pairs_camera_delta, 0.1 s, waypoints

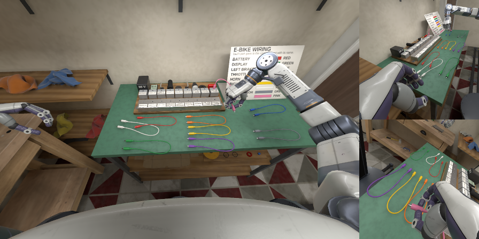R 257 -54 589, 4 75 66, -99 13 -8, 1, tips 18 34 106, 19 57 107, 7 45 62, -10 42 56, -22 41 51. L -495 28 430, 50 69 52, -61 71 -36, 24, tips 15 -28 124, 21 -66 125, 4 -66 125, -12 -67 122, -27 -69 109. Base. Camera 539, 0 -61 -79

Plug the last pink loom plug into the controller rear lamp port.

R: position x=-38 y=-44 z=-16 rotation rx=+13.5 ry=-4.3 rz=-2.3 grip=-1 thumb thumb_x=+1 thumb_y=+7 thumb_z=-4 index index_x=+1 index_y=-7 index_z=-4 middle middle_x=+0 middle_y=+0 middle_z=+0 ring ring_x=+0 ring_y=+1 ring_z=-1 little little_x=+1 little_y=-1 little_z=+1 | L: position x=+1 y=+0 z=+0 rotation rx=+0.1 ry=-0.6 rz=+0.0 grip=-1 thumb thumb_x=+0 thumb_y=+0 thumb_z=+0 index index_x=+0 index_y=+0 index_z=-1 middle middle_x=+0 middle_y=+1 middle_z=+0 ring ring_x=+0 ring_y=+0 ring_z=+0 little little_x=+0 little_y=+0 little_z=+0 | base forward=+0 left=+0 turn_left=+0.0
